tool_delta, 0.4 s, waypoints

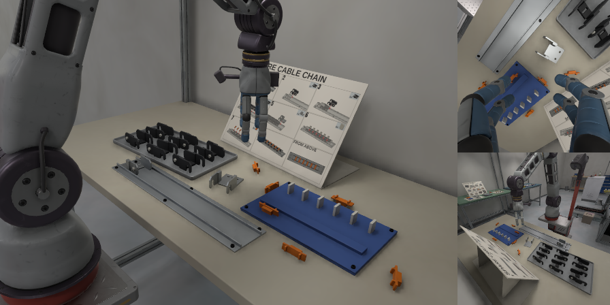R 64 315 818, 0 100 0, -1 0 100, 71, tips 18 -45 147, 18 43 147, -18 43 147, -18 -43 147. Base. Camera 1341, 1 42 91, 100 -3 0

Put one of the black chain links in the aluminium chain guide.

R548596542500500537495t500504499i500497500m500497500r500503500 B500500500
